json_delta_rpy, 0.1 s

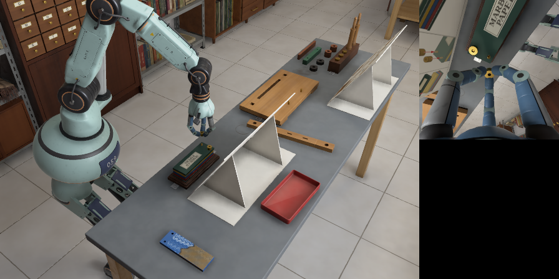R 399 84 106, 0 0 -100, -95 33 0, 12, tips 0 -14 146, 13 6 146, -12 7 146. Base. Camera 813 -952 1004, -27 72 -64, 94 34 -1

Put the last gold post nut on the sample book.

{"arm": {"position": {"x": 0.4, "y": -3.4, "z": -1.8}, "rotation": {"roll": -0.1, "pitch": -0.5, "yaw": 6.2}, "grip": 0.00}}
